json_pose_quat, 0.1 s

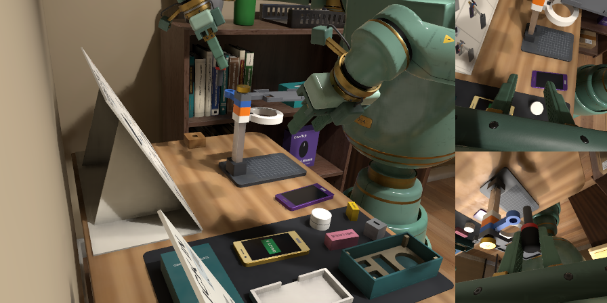R 460 -167 248, -43 19 -88, -39 -92 -1, 23. L 442 153 206, 1 -65 -76, -100 0 -2, 40. Base. Camera 837 647 432, -40 -81 -42, -90 42 5
{"right": {"position": [0.460, -0.167, 0.248], "rotation": [0.055, -0.951, 0.190, 0.237], "gripper": 0.023}, "left": {"position": [0.442, 0.153, 0.206], "rotation": [0.237, 0.661, -0.667, 0.249], "gripper": 0.040}, "base": [0.000, 0.000, 0.000]}

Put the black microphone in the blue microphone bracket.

{"right": {"position": [0.453, -0.135, 0.257], "rotation": [0.071, -0.940, 0.239, 0.232], "gripper": 0.016}}
